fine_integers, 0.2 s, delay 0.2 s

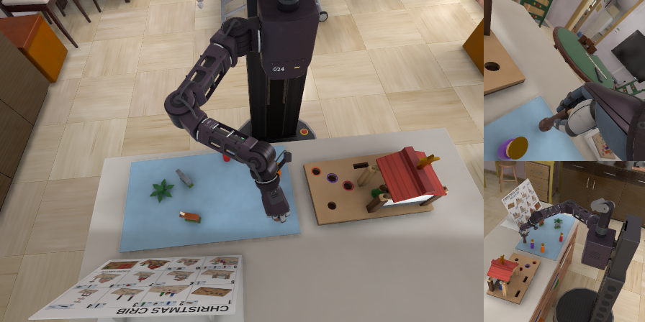R 589 -89 840, 0 0 -100, 95 32 0, 11, tips 13 27 104, 20 50 105, 5 52 105, -8 34 52, -17 33 47. Base. Camera 831 -161 1597, -48 -3 -87, 7 99 -7
58895,-8928,83991,-18284,-25525,-10,1091,1298,2732,10418,1984,4983,10492,541,5181,10516,-845,3419,5201,-1737,3324,4714,0,0,0

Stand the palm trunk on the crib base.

57799,-260,86914,-18459,-25351,-5,0,1398,3836,10018,1884,4379,10289,443,4574,10220,-838,3410,4879,-1742,3326,4479,3,16,0
